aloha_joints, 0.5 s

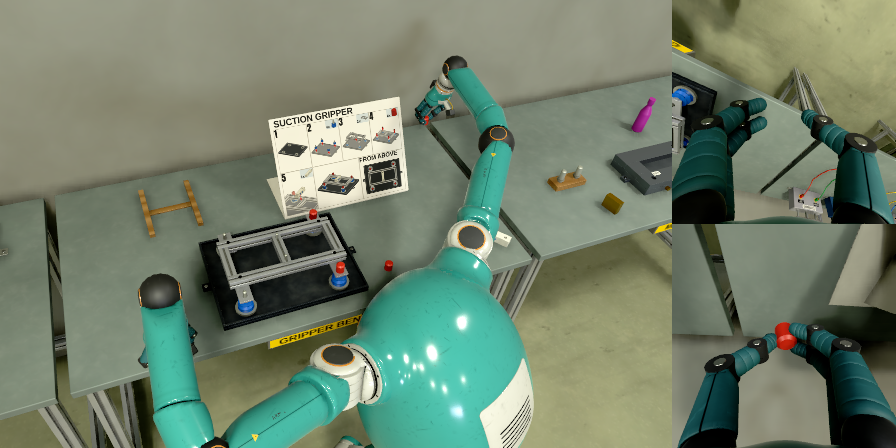R joints 124 99 -98 46 107 -80 -98, 522 -702 163, 31 -10 -95, 33 94 1, 11, tips 0 -14 144, 12 13 146, -12 14 146. L joints 101 119 -52 117 -65 96 119, 382 417 198, 14 0 -99, 0 100 0, 38, tips 0 28 145, 12 -27 147, -12 -27 147. Torso joints 388. Base. Camera -245 694 1242, 43 -55 -72, -74 -67 6
[1.768, 2.083, -0.909, 2.046, -1.137, 1.673, 2.084, 0.30, 0.000, 0.028, 0.145, 0.012, -0.027, 0.147, -0.012, -0.027, 0.147, 2.166, 1.724, -1.714, 0.805, 1.873, -1.400, -1.703, 0.08, 0.000, -0.014, 0.144, 0.012, 0.013, 0.146, -0.012, 0.014, 0.146, 0.388, 0.000, 0.000, 0.000]

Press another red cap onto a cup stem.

[1.768, 2.084, -0.909, 2.046, -1.137, 1.672, 2.084, 0.30, 0.000, 0.028, 0.145, 0.012, -0.027, 0.147, -0.012, -0.027, 0.146, 2.165, 1.721, -1.714, 0.801, 1.874, -1.401, -1.705, 0.00, 0.000, 0.016, 0.127, 0.012, -0.012, 0.134, -0.012, -0.011, 0.134, 0.388, 0.003, 0.085, -0.066]
